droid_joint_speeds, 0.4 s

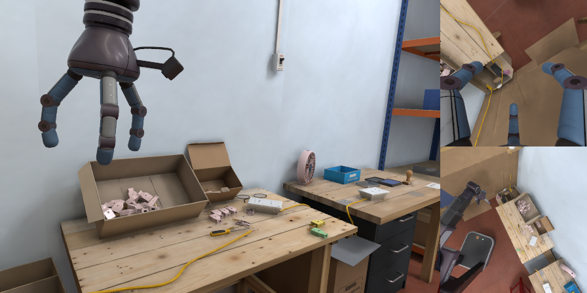R joints 11 85 85 4 -86 -82, 669 -107 325, 8 5 -100, 33 94 8, 110, tips 0 -65 147, 54 31 147, -54 31 147. Torso joints 640. Camera 438 244 392, 17 -97 -16, -98 -18 5

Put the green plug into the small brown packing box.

[0.52, -0.083, -0.083, 0.21, 0.23, 0.66, 0.44, 0.000, 0.027, 0.000, -0.029, -0.019, 0.000, 0.029, -0.019, 0.000, 0.000]
